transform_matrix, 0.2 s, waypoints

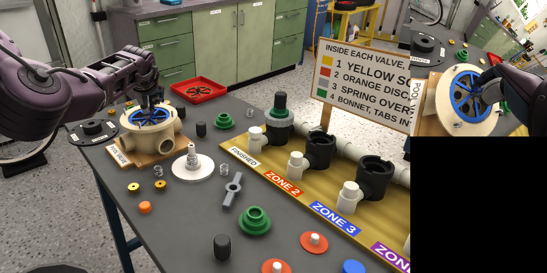R 447 -232 98, 1 6 -100, 79 61 4, 7, tips 13 29 104, 20 48 105, 5 50 105, -8 36 47, -18 35 43. Base. Camera -13 -812 471, 65 55 -53, 62 -78 -5
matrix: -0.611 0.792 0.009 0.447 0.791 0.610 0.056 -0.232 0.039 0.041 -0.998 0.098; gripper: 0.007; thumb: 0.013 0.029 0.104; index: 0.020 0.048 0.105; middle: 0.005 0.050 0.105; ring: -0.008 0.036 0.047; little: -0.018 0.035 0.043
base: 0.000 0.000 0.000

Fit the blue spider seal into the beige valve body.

matrix: -0.611 0.792 0.004 0.446 0.791 0.610 0.053 -0.232 0.040 0.036 -0.999 0.092; gripper: 0.000; thumb: 0.014 0.044 0.098; index: 0.019 0.041 0.102; middle: 0.005 0.043 0.102; ring: -0.009 0.036 0.047
